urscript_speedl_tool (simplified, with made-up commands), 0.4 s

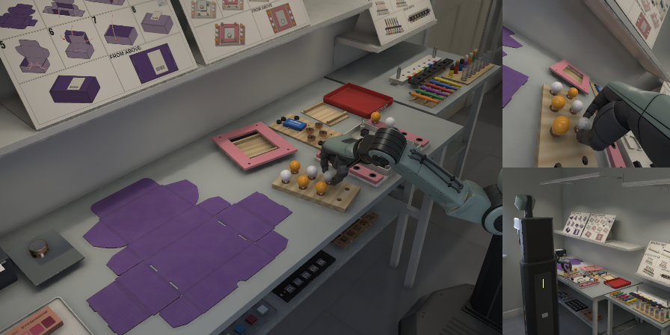R 201 777 1090, -12 96 25, -41 -27 87, 10, tips 19 35 148, 21 77 150, 8 52 86, -13 48 76. Base. Camera 1623, -1 57 82, 100 2 0

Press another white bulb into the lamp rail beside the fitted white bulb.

speedl(in_tool([-0.033, 0.028, -0.064, 0.00, -0.02, 0.07]), a=5)
rq_move(255)
set_thumb([0.001, 0.004, -0.002])
set_index([0.000, -0.004, -0.002])
set_middle([0.000, 0.001, -0.015])
set_ring([0.000, 0.003, -0.010])
set_base([0.000, 0.000, 0.000])
